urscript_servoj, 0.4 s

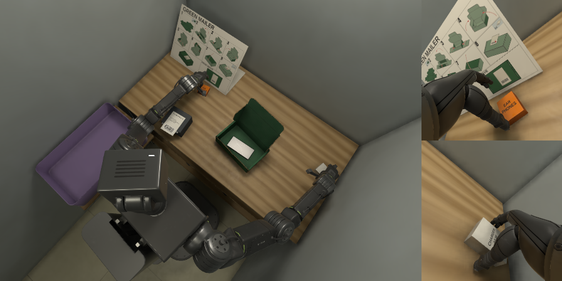R joints 47 28 -28 39 38 -36 2, 693 -397 41, 14 -2 -99, 98 -13 14, 80, tips 13 -7 104, 20 85 105, 5 86 105, -8 34 55, -18 33 50. L joints 22 31 -9 88 13 -65 27, 604 368 99, 13 4 -99, -94 -31 -14, 79, tips 12 7 104, 20 -85 105, 5 -85 106, -8 -33 56, -18 -33 50. Torso joints 762. Base. Camera 131 -141 1223, 23 22 -95, 70 -72 1
servoj([0.8149, 0.4956, -0.4826, 0.6868, 0.6621, -0.6288, 0.0371]) # right
rq_move(3) # right
set_thumb([0.013, -0.007, 0.104]) # right
set_index([0.020, 0.085, 0.105]) # right
set_middle([0.005, 0.086, 0.105]) # right
set_ring([-0.008, 0.034, 0.055]) # right
set_little([-0.018, 0.033, 0.050]) # right
servoj([0.3840, 0.5328, -0.1572, 1.5423, 0.2335, -1.1349, 0.4727]) # left
rq_move(6) # left
set_thumb([0.012, 0.007, 0.104]) # left
set_index([0.020, -0.085, 0.105]) # left
set_middle([0.005, -0.085, 0.106]) # left
set_ring([-0.008, -0.033, 0.056]) # left
set_little([-0.018, -0.033, 0.050]) # left
set_torso([0.762])
set_base([0.000, 0.000, 0.0000])

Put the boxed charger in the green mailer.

servoj([0.8181, 0.4925, -0.4832, 0.6769, 0.6628, -0.6237, 0.0331]) # right
rq_move(46) # right
set_thumb([0.013, 0.001, 0.104]) # right
set_index([0.020, 0.079, 0.105]) # right
set_middle([0.005, 0.078, 0.105]) # right
servoj([0.3844, 0.5326, -0.1575, 1.5410, 0.2335, -1.1342, 0.4724]) # left
set_thumb([0.012, 0.007, 0.105]) # left
set_ring([-0.008, -0.034, 0.055]) # left
set_base([0.000, 0.000, -0.0001])
